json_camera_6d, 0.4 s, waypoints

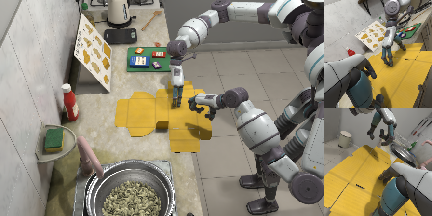R 85 -70 1752, -3 73 69, -7 68 -73, 119, tips 21 -14 152, 30 130 154, 6 130 155. L 182 28 1559, -19 63 75, 86 47 -18, 32, tips 24 -22 137, 24 -94 138, 9 -55 92. Base. Camera 2112, 1 -70 -71
{"right": {"position": [0.085, -0.070, 1.752], "rotation": [0.997, 0.064, -0.031, -0.067, 0.685, -0.726], "gripper": 0.119, "thumb": [0.021, -0.014, 0.152], "index": [0.030, 0.130, 0.154], "middle": [0.006, 0.130, 0.155]}, "left": {"position": [0.182, 0.028, 1.559], "rotation": [0.466, -0.619, 0.632, 0.865, 0.469, -0.179], "gripper": 0.032, "thumb": [0.024, -0.022, 0.137], "index": [0.024, -0.094, 0.138], "middle": [0.009, -0.055, 0.092]}, "base": [0.000, 0.000, 0.000]}

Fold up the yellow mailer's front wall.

{"right": {"position": [0.086, -0.062, 1.760], "rotation": [0.998, 0.051, -0.034, -0.061, 0.709, -0.703], "gripper": 0.119, "thumb": [0.022, -0.012, 0.153], "index": [0.030, 0.130, 0.154], "middle": [0.005, 0.131, 0.155]}, "left": {"position": [0.210, 0.015, 1.583], "rotation": [0.188, -0.687, 0.702, 0.951, 0.307, 0.045], "gripper": 0.032, "thumb": [0.024, -0.022, 0.137], "index": [0.024, -0.094, 0.138], "middle": [0.009, -0.055, 0.092]}, "base": [0.000, 0.000, 0.000]}
